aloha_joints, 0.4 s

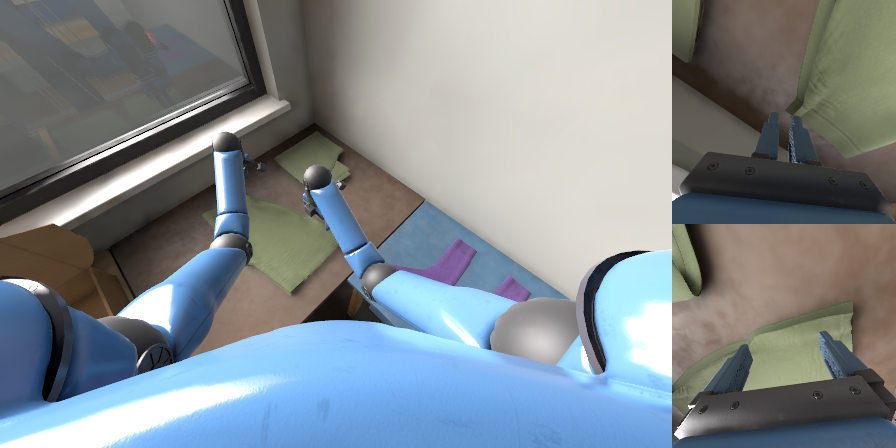R joints -30 25 88 1 -108 -102, 522 42 71, 6 5 -100, -73 -68 -8, 94. L joints 8 36 73 -8 -92 61, 689 329 99, 26 17 -95, -92 35 -19, 18. Torso joints 652. Base. Camera 97 -3 761, 50 -2 -87, -4 -100 0
[0.135, 0.628, 1.267, -0.137, -1.607, 1.066, 0.19, -0.521, 0.438, 1.534, 0.014, -1.893, -1.788, 1.00, 0.652, 0.000, 0.000, 0.000]

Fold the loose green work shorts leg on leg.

[0.195, 0.597, 1.330, -0.044, -1.638, 1.276, 0.19, -0.522, 0.438, 1.534, 0.014, -1.894, -1.788, 1.00, 0.652, 0.000, 0.000, 0.000]
